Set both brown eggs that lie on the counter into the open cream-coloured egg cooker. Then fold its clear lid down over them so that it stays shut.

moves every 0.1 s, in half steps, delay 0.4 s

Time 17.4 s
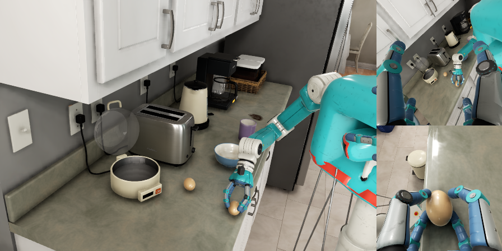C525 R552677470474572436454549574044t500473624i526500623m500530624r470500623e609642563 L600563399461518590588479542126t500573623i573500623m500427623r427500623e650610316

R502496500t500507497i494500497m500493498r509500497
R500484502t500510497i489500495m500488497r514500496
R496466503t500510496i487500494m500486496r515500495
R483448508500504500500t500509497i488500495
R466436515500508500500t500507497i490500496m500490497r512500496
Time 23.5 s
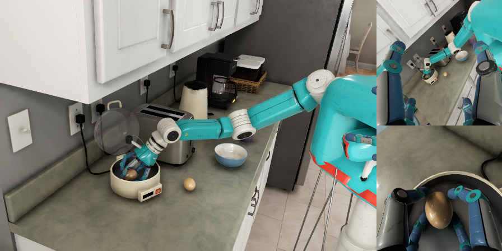C525 R460666493438576483533546583054t500466623i532500623m500533622r466500622e561627530 L600563399461518590588479542126t500573623i573500623m500427623r427500623e650610316

R517482506500500500500m500510501
R531464508500500502500r492500501
R544446510m500501500
R558438514m500493500r502500500
R571436518m500491500r506500500e531512550
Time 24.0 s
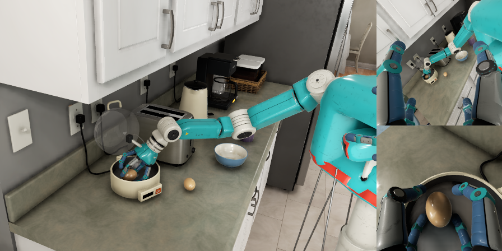C525 R462664493438577483533545583065t500464623i536500623m500542623r458500623e561628532 L600563399461518590588479542126t500573623i573500623m500427623r427500623e650610316

R584440521500498498500r509500500e538512553
R594448521e542510555
R600458521500498498500e546510554
R602470520500496498500r503500499e552512551
R603482518
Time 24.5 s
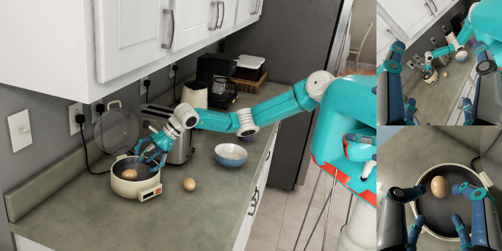C525 R478649497437576483532546583061t500464623i536500623m500538624r459500624e569631544 L600563399461518590588479542126t500573623i573500623m500427623r427500623e650610316

R603494518500498500500
R605510518502498500500
R601526516502498498500
R585546513500498498500e582524525
R560566508e581528513
